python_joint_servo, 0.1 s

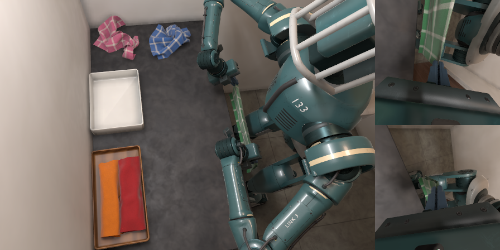R joints 85 63 -110 135 108 -87 159, 170 -221 92, -62 0 -79, -79 0 62, 2. L joints 70 38 -93 129 -75 88 1, 174 105 89, -60 0 -80, -80 0 60, 2. Torso joints 323. Camera 511 372 1063, -12 -40 -91, -99 15 6
right.servo_j([1.489, 1.092, -1.912, 2.362, 1.886, -1.521, 2.782])
right.gripper.move(0.002)
left.servo_j([1.221, 0.669, -1.617, 2.260, -1.303, 1.529, 0.009])
left.gripper.move(0.002)
torso.move(0.323)

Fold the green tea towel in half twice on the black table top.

right.servo_j([1.454, 1.080, -1.930, 2.341, 1.842, -1.495, 2.770])
right.gripper.move(0.000)
left.servo_j([1.193, 0.666, -1.640, 2.240, -1.346, 1.517, -0.011])
left.gripper.move(0.000)
